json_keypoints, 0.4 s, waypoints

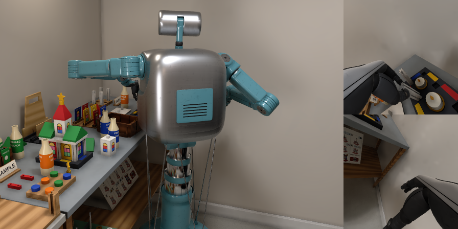R 249 -350 0, -9 0 -100, 100 0 -9, 96, tips 15 -12 123, 21 106 124, 4 106 125. L 478 85 111, 7 -24 -97, -79 58 -20, 5, tips 16 -33 124, 16 -60 126, 7 -45 63. Base. Camera -1450 645 664, 88 -36 -31, -37 -93 4
{"right": {"points": [259.9, -349.9, 119.6, 191.1, -349.7, 5.4, 306.6, -349.7, -5.2], "thumb": [15.0, -12.0, 123.1], "index": [21.2, 105.6, 124.3], "middle": [4.0, 106.3, 125.3]}, "left": {"points": [469.9, 113.8, 227.6, 468.1, 92.2, 108.9, 487.6, 77.8, 113.8], "thumb": [16.2, -32.7, 124.0], "index": [16.0, -60.1, 125.6], "middle": [6.9, -44.8, 62.6]}, "base": [0.0, 0.0, 0.000]}

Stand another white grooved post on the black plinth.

{"right": {"points": [259.8, -349.9, 119.8, 191.0, -349.7, 5.7, 306.5, -349.7, -5.0]}, "left": {"points": [466.4, 110.1, 226.2, 468.8, 91.1, 107.4, 484.6, 79.5, 111.2], "thumb": [17.4, -42.4, 121.1], "index": [17.0, -50.2, 122.0], "middle": [6.9, -44.8, 62.7]}, "base": [0.2, -0.2, 0.000]}
